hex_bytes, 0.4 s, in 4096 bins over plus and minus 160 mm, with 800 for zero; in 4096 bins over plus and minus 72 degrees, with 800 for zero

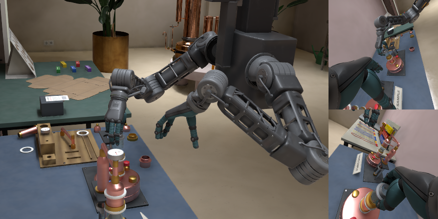R -137 624 1361, -1 100 -2, -18 -2 -98, 40, tips 15 19 124, 23 73 125, 6 74 125, -10 42 56. L 71 518 1149, 0 100 0, 82 0 -58, 96, tips 15 12 123, 21 -106 124, 4 -106 125, -13 -107 122. Base. Camera 851, 2 35 94, 100 -5 0

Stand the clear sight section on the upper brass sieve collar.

8087FD8EC800800800BE5800800800800800800800800800800800800800800800800800800000800800800800800800800800800800800800800800800
